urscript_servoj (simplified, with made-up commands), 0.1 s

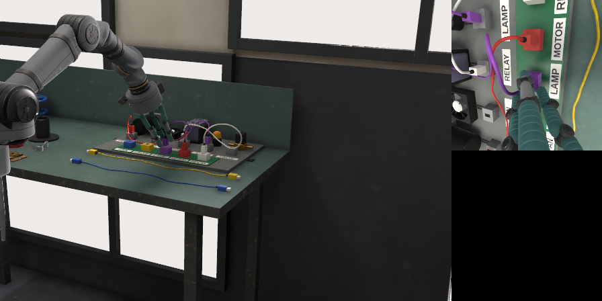R joints 85 -83 52 71 -24 36 49, 670 -215 66, 45 -15 -88, -69 -68 -23, 30. Torso joints 748. Base. Camera -859 -1101 555, 88 38 -29, 41 -91 3
servoj([1.4766, -1.4449, 0.9116, 1.2327, -0.4270, 0.6269, 0.8489])
rq_move(196)
set_torso([0.748])
set_base([0.000, 0.000, 0.0000])

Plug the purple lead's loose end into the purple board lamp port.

servoj([1.4851, -1.4040, 0.8966, 1.2697, -0.2241, 0.5629, 0.5239])
